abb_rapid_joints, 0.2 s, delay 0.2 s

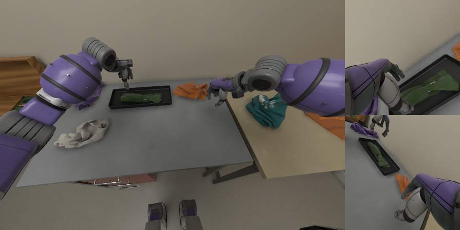R joints 87 70 -76 121 59 -54 32, 469 -216 962, 0 0 -100, 91 42 0, 19, tips 15 23 124, 15 71 125, 6 44 75, -10 40 66. L joints 77 33 -48 86 36 -77 38, 630 173 962, 0 0 -100, -100 0 0, 66, tips 15 -6 124, 24 -87 126, 6 -87 125, -10 -40 66. Torso joints 465. Base. Head -5 55. Camera 143 -7 1342, 57 -5 -82, -9 -100 0
T_ROB_R: MoveAbsJ [86.7,70.1,-75.7,121.3,59.2,-53.6,32.1], vmax, fine, tool0;
T_ROB_R: g_MoveTo 19.0;
T_ROB_R: Set_thumb [14.9,23.2,124.5];
T_ROB_R: Set_index [15.4,70.6,125.3];
T_ROB_R: Set_middle [6.4,43.8,74.6];
T_ROB_R: Set_ring [-10.0,40.2,66.2];
T_ROB_L: MoveAbsJ [76.8,32.6,-48.3,86.5,35.7,-76.9,37.5], vmax, fine, tool0;
T_ROB_L: g_MoveTo 65.7;
T_ROB_L: Set_thumb [14.9,-6.2,124.2];
T_ROB_L: Set_index [23.8,-87.2,125.6];
T_ROB_L: Set_middle [6.4,-86.6,124.8];
T_ROB_L: Set_ring [-9.9,-40.0,66.0];
Set_torso [464.9];
Set_base [0.0,0.0,0.0];
Set_head [-4.9,54.9];

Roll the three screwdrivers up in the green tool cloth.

T_ROB_R: g_MoveTo 19.2;
T_ROB_R: Set_thumb [15.1,23.0,124.5];
T_ROB_R: Set_index [15.4,70.8,125.2];
T_ROB_R: Set_middle [6.3,44.0,74.6];
T_ROB_R: Set_ring [-9.5,40.2,65.6];
T_ROB_L: g_MoveTo 71.5;
T_ROB_L: Set_thumb [14.9,-1.7,125.2];
T_ROB_L: Set_index [23.3,-92.2,126.6];
T_ROB_L: Set_middle [5.9,-90.1,125.8];
T_ROB_L: Set_ring [-9.9,-39.0,73.0];
